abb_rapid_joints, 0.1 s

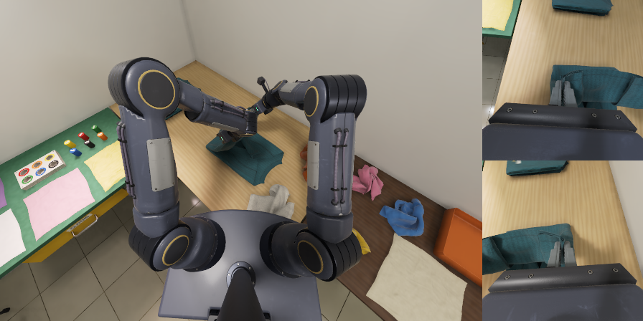R joints -22 56 -23 74 47 34 103, 665 -24 960, 40 48 -78, 77 -64 0, 6. L joints -25 46 7 103 -74 65 -50, 503 110 960, 40 48 -78, 77 -64 0, 4. Torso joints 548. Base. Head 3 60. Camera 40 3 1544, 49 3 -87, 5 -100 0
T_ROB_R: MoveAbsJ [-21.8,55.6,-23.0,74.2,46.8,33.7,102.6], vmax, fine, tool0;
T_ROB_R: g_MoveTo 6.5;
T_ROB_L: MoveAbsJ [-24.5,46.3,6.8,103.3,-74.1,64.7,-49.6], vmax, fine, tool0;
T_ROB_L: g_MoveTo 4.3;
Set_torso [547.8];
Set_base [0.0,0.0,0.0];
Set_head [2.9,60.3];

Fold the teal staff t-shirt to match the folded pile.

T_ROB_R: MoveAbsJ [-18.2,54.4,-19.4,78.6,49.0,30.2,96.5], vmax, fine, tool0;
T_ROB_R: g_MoveTo 7.9;
T_ROB_L: MoveAbsJ [-26.5,49.1,6.4,104.4,-75.2,64.7,-44.8], vmax, fine, tool0;
T_ROB_L: g_MoveTo 1.0;
Set_base [-0.1,-0.1,0.0];
Set_head [3.1,60.3];
